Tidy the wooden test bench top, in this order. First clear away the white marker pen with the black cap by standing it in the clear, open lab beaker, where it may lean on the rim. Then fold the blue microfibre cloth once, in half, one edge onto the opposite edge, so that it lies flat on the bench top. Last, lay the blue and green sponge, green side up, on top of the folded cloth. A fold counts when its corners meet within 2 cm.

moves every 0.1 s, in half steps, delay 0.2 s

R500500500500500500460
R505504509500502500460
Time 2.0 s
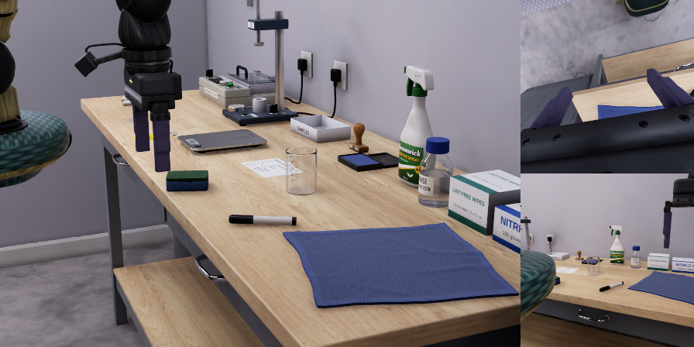C516 R460574519501600500464500593110e414463553

R514510527499504502460
R525516546500506503464
R533522561500508503500
R539528573499510504500
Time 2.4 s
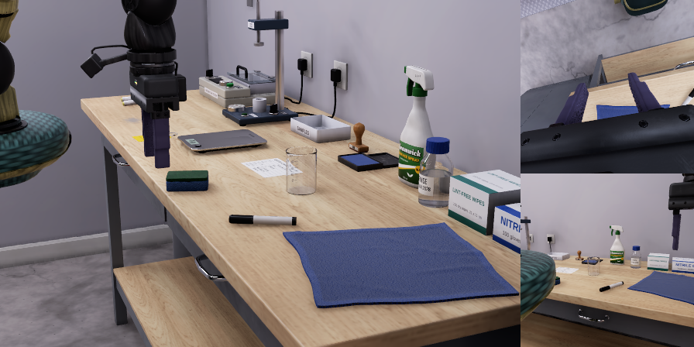C516 R463576524500600500466500594042e417464555

R544532582499512504500
R546534586499514504500
R546534586499514504500
R546534586499512504500
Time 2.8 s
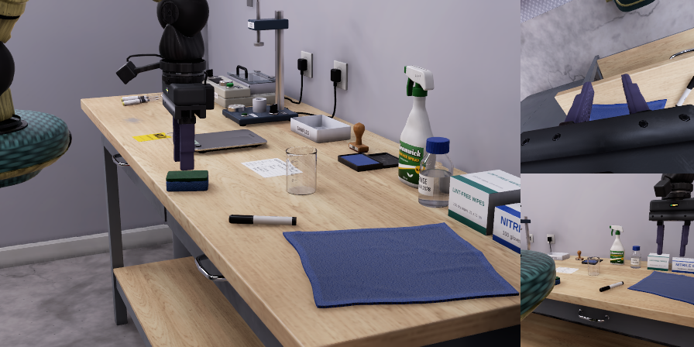C516 R472583541496600499475500597042e426467562

R547534588499512504500
R547534588501514506500
R547534588502514504500
R547534585500512503500
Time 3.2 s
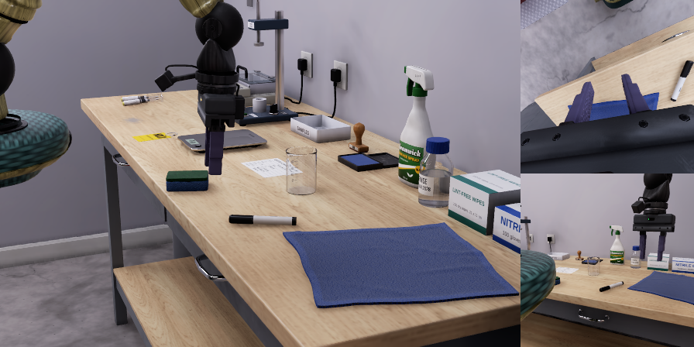C516 R482591560492600499484499599042e438473571

R547534585499512504500
R546536586499514504500
R546536586499514504500
R546536586500512503500
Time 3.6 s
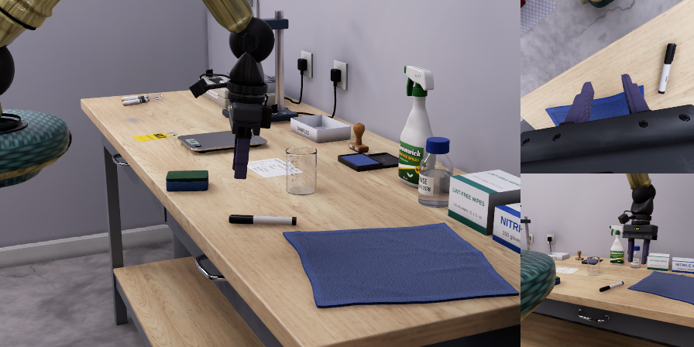C516 R492598578489599500494499600042e448482582

R546536586500512503500
R546538586499512504500
R546540583499512504500
R540542574500512503500
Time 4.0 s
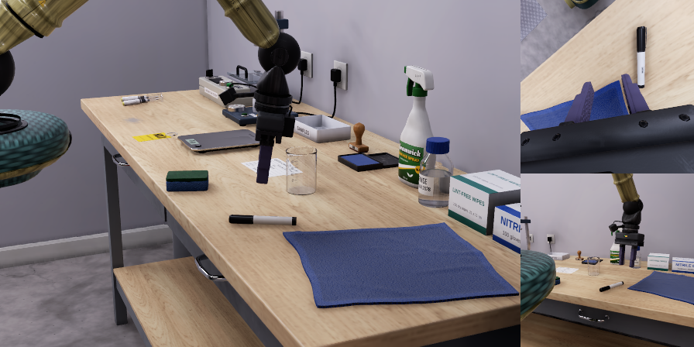C516 R502606597485599501504500600042e457493593

R531542556500512503500
R519540534
R506538512502504501500
R499526502
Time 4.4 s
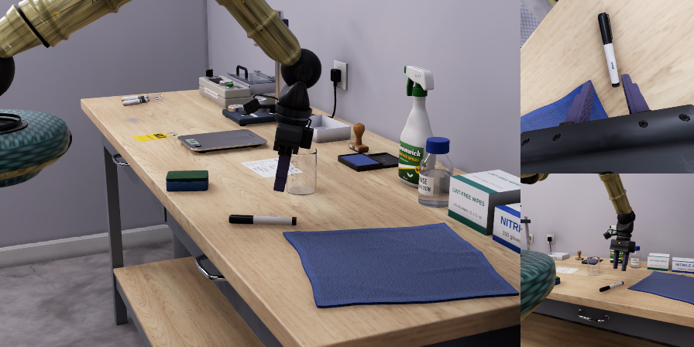C516 R509615609483598501511501599042e463505601

R498512499
R500502500
hold
hold
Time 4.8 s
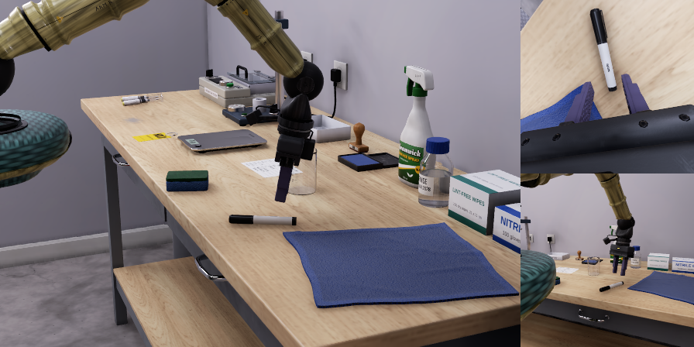C516 R509619610482598502512500599042e464508601

hold
R504516501
R510534500498500499500
R510554500
R508562499
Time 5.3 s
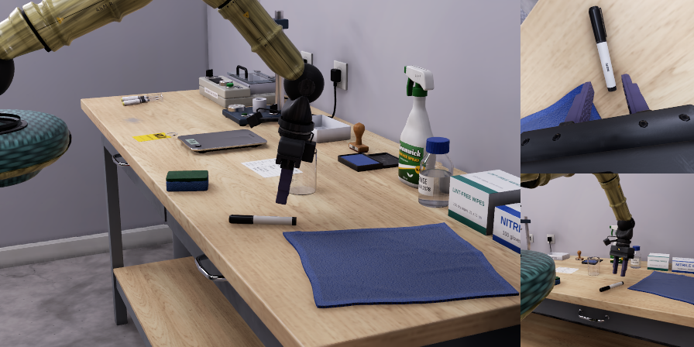C516 R510622610483598502512500599042e465511601

R503552500
R503534500
R500516500
hold
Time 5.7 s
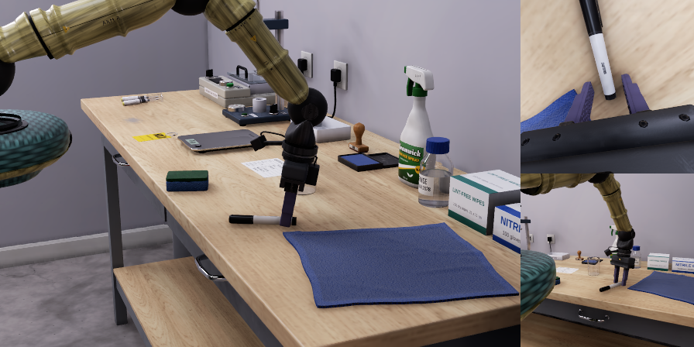C516 R512633610483598502512500599042e468519602

hold
R498502499500500500460
R500500500500500500460
R500500500499500502460
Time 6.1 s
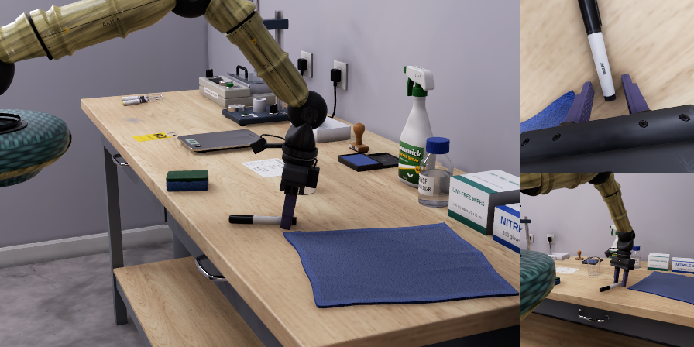C516 R512633610483599502512500599041e469519601

R498496496
R498480499498500496500
R500460500498500493500
R499436502497500485500
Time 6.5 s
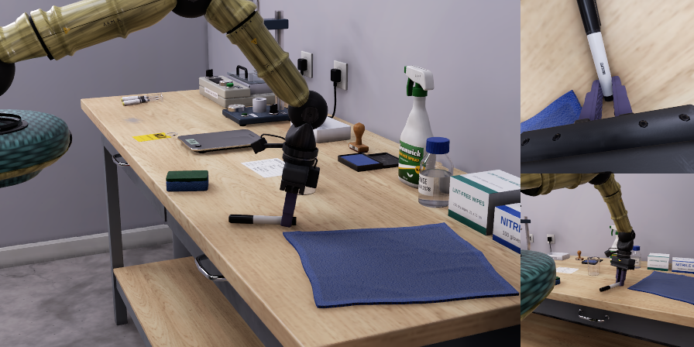C516 R512632610484599502512500599016e468518601

R500422503498502477500
R512416517496502471500
R523422532495500468500
R529428547495500465500
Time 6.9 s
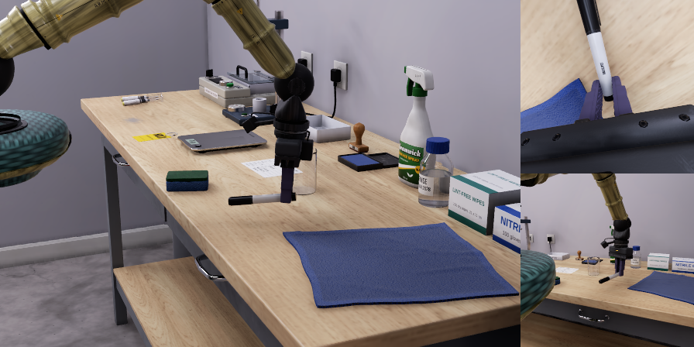C516 R513616612500600500513500599016e460502605

R531436554495502465500
R531440556495500465500
R530444558493500464500
R526446560493500464500
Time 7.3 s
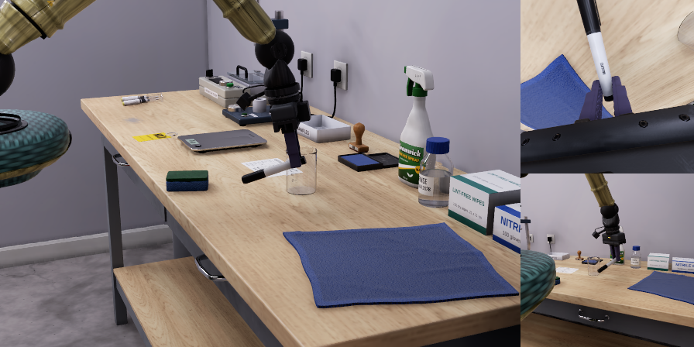C516 R519602622525597496513500599016e449492615

R525448561493500464500
R523450560495500465500
R519452559495500465500
R518452561495500462500
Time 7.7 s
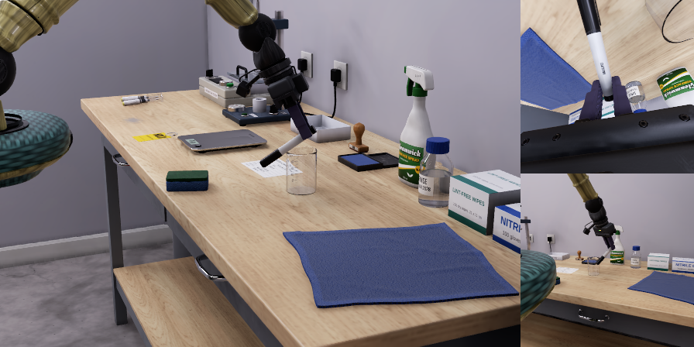C516 R525591635549587492514501599016e437491631

R519456565495500462500
R517458568493500464500
R514458565495500465500
R514460563495500465500
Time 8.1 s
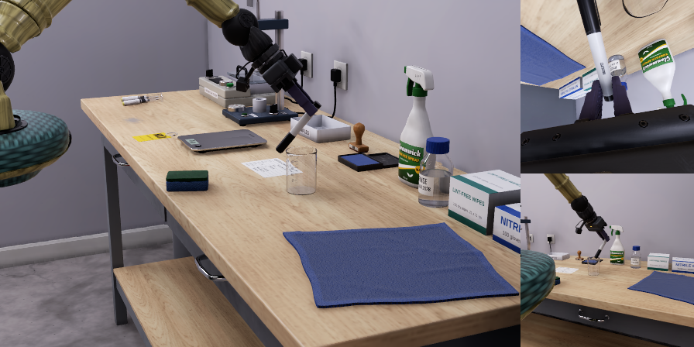C516 R529582648570571489515501599016e423498650

R513466560496500463500
R510478554495500468500
R505488545496500473500
R500504523498500480500
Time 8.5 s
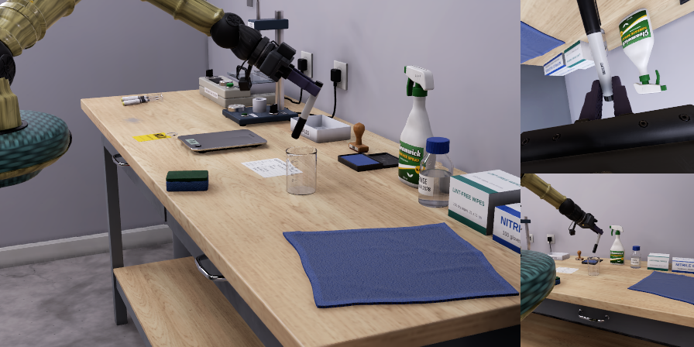C516 R531575661585551487515500599016e410514666

R496518505497500487500
R494514498
R497504497
hold
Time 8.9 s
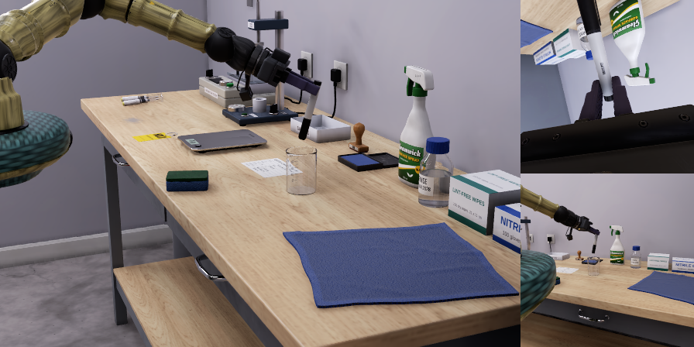C516 R530577665590542486515501599016e404526671

hold
R501500498501500498500
hold
R498508499
